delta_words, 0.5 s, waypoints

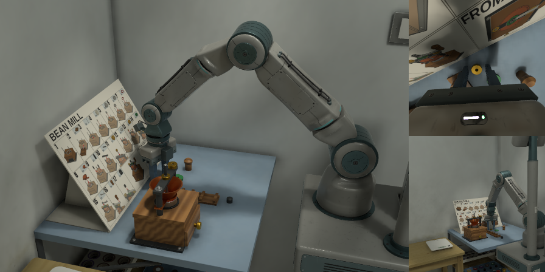R -133 752 1191, 0 100 0, 60 0 80, 40. Camera 767, 0 46 89, 100 -1 0

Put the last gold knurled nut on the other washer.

R up 5 near 1 ccw 1 close 40
